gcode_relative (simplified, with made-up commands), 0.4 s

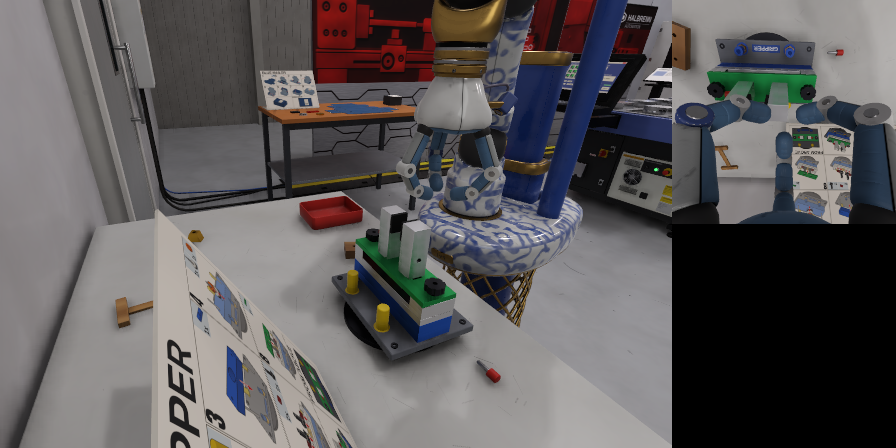R 501 171 223, 1 0 -100, 71 71 1, 28, tips 0 -22 133, 18 11 132, -19 11 133. Base. Camera 899 411 394, -60 -67 -44, -75 66 2

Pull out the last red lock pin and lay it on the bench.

G91 G1 X-7.9 Y-67.1 Z-8.9 A-0.1 B0.3 C15.3 S27.6
